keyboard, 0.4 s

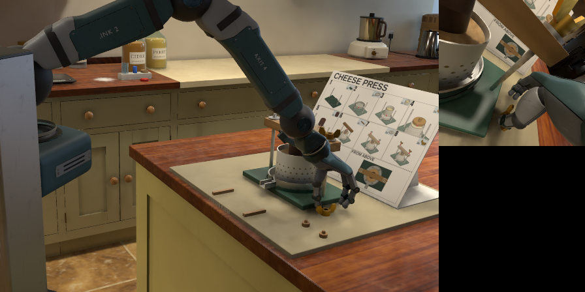R 285 492 1157, 0 100 0, 96 0 29, 50, tips 15 15 124, 21 79 125, 4 79 125. Base. Camera 530, 1 30 95, 100 -4 0

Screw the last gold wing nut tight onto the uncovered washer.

> d3 f3 s18 e2
